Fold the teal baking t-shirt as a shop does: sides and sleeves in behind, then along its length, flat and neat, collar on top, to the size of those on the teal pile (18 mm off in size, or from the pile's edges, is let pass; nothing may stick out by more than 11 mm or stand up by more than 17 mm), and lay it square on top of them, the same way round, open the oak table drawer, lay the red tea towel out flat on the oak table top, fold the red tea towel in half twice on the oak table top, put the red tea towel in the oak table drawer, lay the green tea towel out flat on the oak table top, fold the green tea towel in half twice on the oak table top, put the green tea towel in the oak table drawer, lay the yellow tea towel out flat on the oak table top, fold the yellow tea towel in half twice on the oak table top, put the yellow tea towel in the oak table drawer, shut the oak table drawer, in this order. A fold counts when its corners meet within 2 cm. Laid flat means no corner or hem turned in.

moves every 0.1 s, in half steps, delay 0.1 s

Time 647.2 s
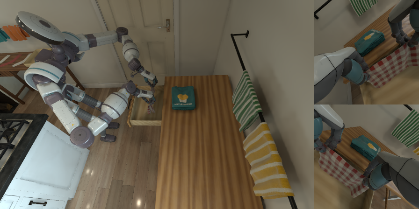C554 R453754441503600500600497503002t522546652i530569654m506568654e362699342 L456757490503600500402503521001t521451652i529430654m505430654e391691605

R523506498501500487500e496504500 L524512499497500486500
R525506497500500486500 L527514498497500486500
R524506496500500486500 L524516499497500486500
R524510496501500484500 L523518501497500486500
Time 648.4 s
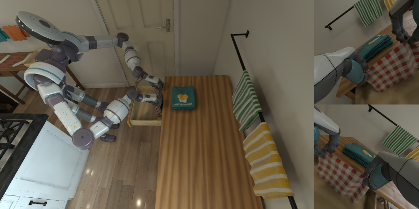C554 R468762440532595501595468503002t522547652i530570654m506568654e358709343 L471770489531595493407532520001t521451652i529430654m505430654e387704604

L504508500
L500504500498498499500
hold
hold
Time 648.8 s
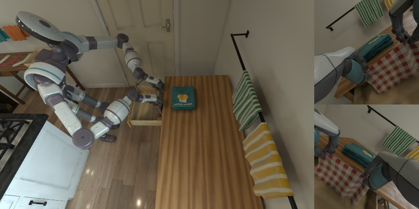C554 R469763440534594501594466503002t522547652i530570654m506568654e358709344 L472771489533594493408534519001t521451652i529430654m505430654e386706603

hold
hold
hold
hold
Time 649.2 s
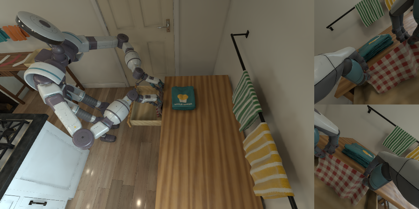C554 R469763440534594501594466503002t522546652i530570654m506568654e358709344 L472771489533594493408534519001t521451652i529430654m505430654e386706603

hold
hold
hold
hold
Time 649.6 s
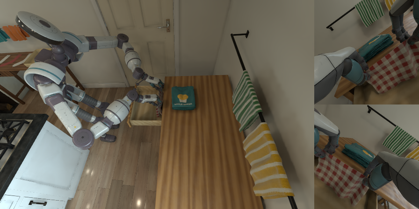C554 R469763440534594501594466503002t522546652i530570654m506568654e358709344 L472771489533594493408534519001t521451652i529430654m505430654e386706603

hold
hold
hold
hold
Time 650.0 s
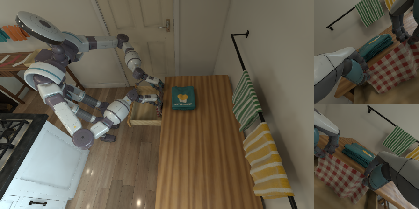C554 R469763440534594501594466503002t522546652i530570654m506568654e358709344 L472771489533594493408534519001t521451652i529430654m505430654e386706603

hold
hold
hold
hold
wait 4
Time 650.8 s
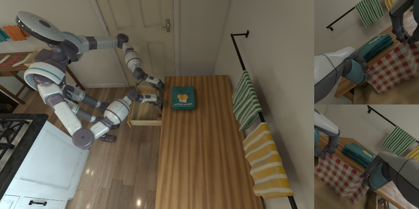C554 R469763440534594501594466503002t522546652i530570654m506568654e358709344 L472771489533594493408534519001t521451652i529430654m505430654e386706603

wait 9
R496502500 L496500502
R490504501 L492500502
R483504501 L484502502502500501500
R478504500499500502500 L480502501e498494506
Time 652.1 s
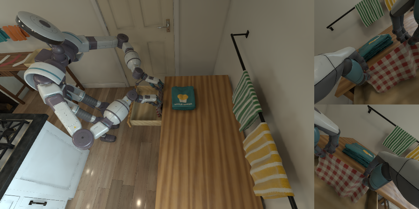C554 R467764440534594501594466503002t522546652i530570654m506568654e358710343 L471771489533594493408534519001t521451652i529430654m505430654e386706604

R476504501 L477502502501500503500
R476506501501500503500 L479502503
R476506501 L477506502
R476506501 L477504502501500503500
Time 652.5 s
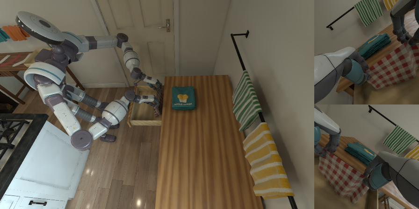C554 R462765440533595501595467503002t522546652i530570654m506568654e355711342 L465772490532594493408533520001t521451652i529430654m505430654e385706605

R476506501499500502500 L479504503
R477506502e494496494 L479506503
R477506502501500503500 L479508503
R477506502 L479508503501500503500
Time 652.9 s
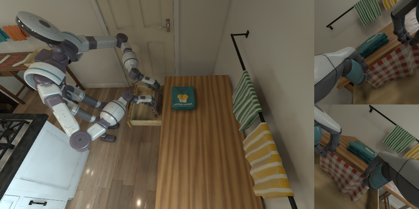C554 R457766441532595501595468503002t522546652i530570654m506568654e353711341 L461773490531595494407532520001t521451652i529430654m505430654e383707606

R476510501 L480508501
R476510501499500502500 L480508501e497498505
R477510502 L480508501
R478510500501500503500 L482508503502500501500
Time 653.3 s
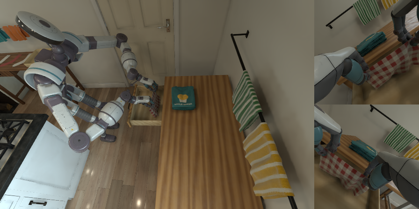C554 R451768441531595501595469503002t522546652i530570654m506568654e351712340 L456774490530595494407531520001t521451652i529430654m505430654e382707608

R480510501 L482510503501500503500
R483508501 L484508502
R488508500 L490508501
R491506499499500502500 L493506500
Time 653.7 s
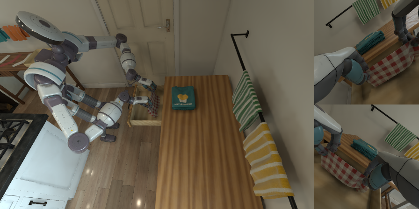C554 R448770441530595501595470503002t522546652i530570654m506568654e349713339 L453776491529595494407530520001t521451652i529430654m505430654e381708608

hold
hold
hold
R500500500
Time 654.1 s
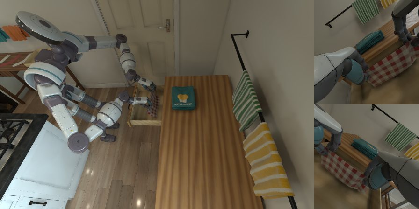C554 R447771441529596501596471503002t522546652i530570654m506568654e349713339 L452777491529596494407530520001t521451652i529430654m505430654e381709609

hold
hold
hold
hold
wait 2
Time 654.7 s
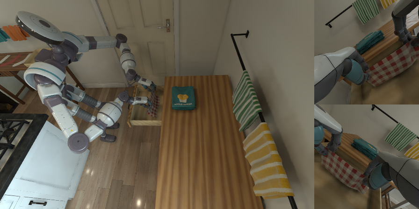C554 R447771441529596501596471503002t522546652i530570654m506568654e349713339 L452777491529596494407530520001t521451652i529430654m505430654e381709609

hold
hold
hold
hold
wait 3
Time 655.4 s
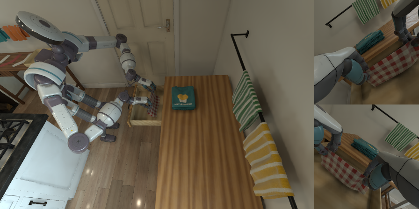C554 R447771441529596501596471503002t522546652i530570654m506568654e349713339 L452777491529596494407530520001t521451652i529430654m505430654e381709608

hold
hold
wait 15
R493502500 L492502502
R483506501e496498495 L484506502
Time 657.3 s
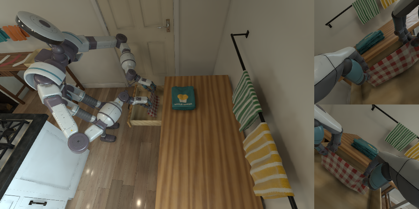C554 R447771441529596501596471503002t522546652i530570654m506568654e349713339 L452777491529596494407530520001t521451652i529430654m505430654e381709608

R472510503 L476510504501500503500
R466512504501500503500 L472512503e494502506
R467518503 L470514502e494502506
R468520501501500503500 L470516502501500503500
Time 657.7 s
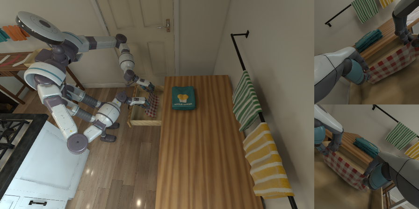C554 R441773442528596501596472503002t522546652i530570654m506568654e347714338 L447779491528596494406528520001t521451652i529430654m505430654e379710610

R469522504500500504500 L471520500
R470524502500500504500 L473520502502500504500
R473528502500500504500 L475524503501500506500
R475528503500500504500 L477524502501500506500
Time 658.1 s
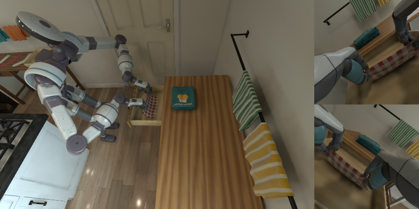C554 R434778443526597501597474503002t522546652i530570654m506568654e345716338 L440783492525597495406526520001t521451652i529430654m505430654e377712610

R475530503500500504500e494504501 L477526502501500506500
R477530502500500504500 L478528500501500506500
R480532501500500507500 L481528500501500506500
R480534501500500507500 L483530501501500506500
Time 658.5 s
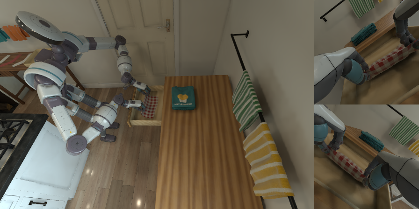C554 R429785443523597501597477503002t522546652i530570654m506568654e343717338 L435789492522598495405522520001t521451652i529430654m505430654e376714610

R483534501501500506500 L484530502501500506500e500504500
R484534502500500504500 L484530502501500506500
R487532501498500506500 L487526501501500506500
R490528501 L489524502
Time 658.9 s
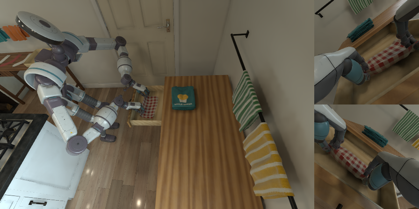C554 R425792444518598500598482503002t522546652i530570654m506568654e341720339 L432795492518598496404518520001t521451652i529430654m505430654e375716610

R492522502501500503500 L492520502501500503500
R494514501501500503500 L494514501501500503500
R498506499e504494498 Li500511496
L500504500
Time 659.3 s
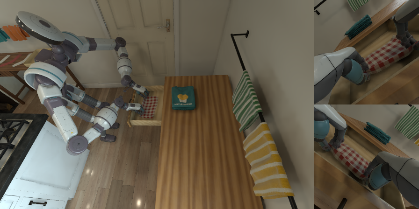C554 R424796444516599500599484503002t522546652i530570654m506568654e341722340 L430799492516599497403516520001t521451652i529430654m505430654e374718609

hold
hold
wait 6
R500500500501498503500 L500500500501500503500
R500500500500498507500 L502498501502500508500
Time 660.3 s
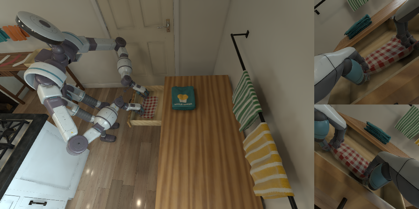C554 R423797444515599501599485503002t522546652i530570654m506568654e341721339 L430799492515599497403515520001t521451652i530430654m505430654e375718609

R501498498500500512500t500513496i500492497m500497499 L502498501501500513500t501489496i500508497m501503498
R501496498499502513500t500503499i500499499m500502500 L501498503504500517500t500498499i500502499m501500499
R499496497499500513500t499497501i500503501m500505501 L499498502504500517500t500506501i500497501m500496501e519480493
R498496499499500516500 L499496502504500517500m500497501
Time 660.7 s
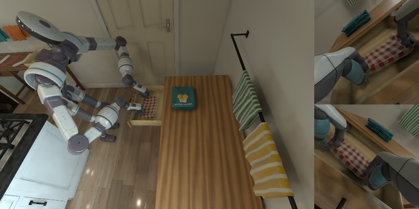C554 R423796444507600500600493503004t522546653i530571654m506569654e343720340 L430799493506600499402506521003t522453652i530430654m506429654e376716609

R498498499499500516500t499494501i500505501m500506501 L497496501504500517500t500509501i500494501m500494501
R497496501499500516500t499498500i500502500m500502500 L496498500504502517500t500503500i500498500m500499500
R498496499499500516500t500496500i500503500m500503500 L496496500503500514500t500504500i500496500m500496500
R498496499499500516500t500499500i500500499m500500499 L494496501503500514500t499500500i500499500m500499500
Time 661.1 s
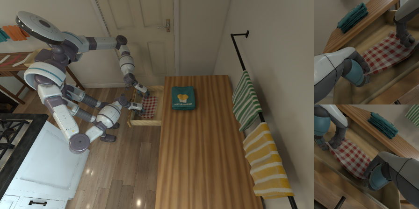C554 R422796443496600500600504503013t521542653i530575655m506575655e347718340 L429798493494600501402494521014t522460653i530425655m506425655e380712607

R498496499499500516500t500497500i500503500m500503500 L493496500503500514500t500504500i500496500m500496500
R497496501501500517500t500499500i500501500m500501500 L493496500503500514500t500501500i500499500m500499500
R496498502501500517500t500497500i500504500m500504500e520486506 L492496502503500514500t500504500i500496500m500496500
R497496501499500516500 L492496502503500514500t500501500i500499500m500499500
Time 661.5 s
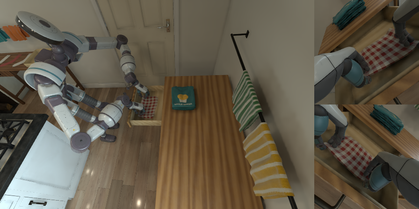C554 R421795443483599500599517503017t521539653i530577655m506577654e350716341 L426798493484599503404484521020t521462653i530422655m506422655e382711606

R497496501497500515500m500502500 L492496502503500514500t500504500i500496500m500496500e513486494
R496496502500500514500 L490496501503500514500t500501500i500499500m500499500
R499494502500500514500 L491494499503500514500t500504500i500496500m500496500
R500492500499500513500 L494494498503500514500t500504500i500497500
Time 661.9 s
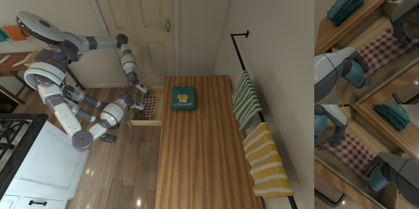C554 R420794444473596499596527503021t521537653i530579655m506579654e353714343 L424797494474596505406474520026t521465653i530419655m506419655e384708605

R500488500499500509500 L498488499502500511500
R503480499500500504500t500499500 L500480500t501500500
R506472499500500504500 L504470500501500503500t501500500
R507464500 L506464499501500503500
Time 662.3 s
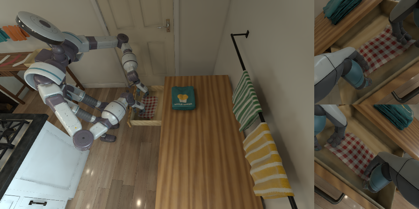C554 R420791443467594499594533503022t521537653i530579655m506579654e356713343 L423793494468595507407467520032t521468653i530416655m506416655e386707604

R512462500 L508462498501500503500e510476499
R513464499m500501500 L510466499t500499500i500501500m500501500e509476501
R517466496500500496500 L514466500499500497500
R519470493501500491500 L515470503498500492500
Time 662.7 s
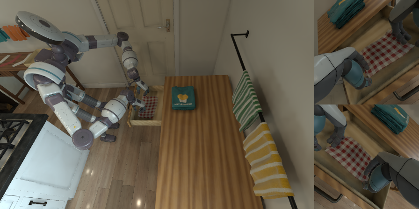C554 R422783443466594499594534503022t521537653i530579655m506580654e357709343 L425785494467594507408467519031t522468653i530417655m506416655e387702604

R524470489500500488500 L526470505498500489500
R530470486500500488500t500499500i500501500e502480489 L532472506498500489500t500499500i500501500m500501500
R537470483499500490500 L540472509498500489500
R544470480499500490500 L544472509499500490500i500502500m500501500e502480508
